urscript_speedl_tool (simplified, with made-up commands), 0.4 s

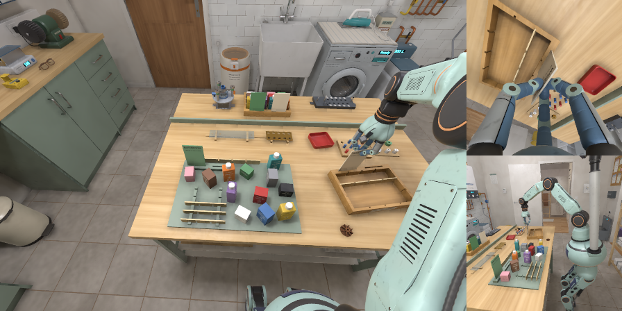R 476 524 437, 6 100 -3, -11 3 99, 0, tips 0 -10 147, 6 3 146, -6 3 146. Base. Camera 683, 0 78 62, 100 0 0

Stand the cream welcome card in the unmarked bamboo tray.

speedl(in_tool([-0.004, -0.001, 0.016, 0.02, 0.03, 0.00]), a=5)
rq_move(245)
set_thumb([0.000, 0.000, 0.000])
set_index([0.000, 0.000, 0.000])
set_middle([0.000, 0.000, 0.000])
set_base([0.000, 0.000, 0.000])
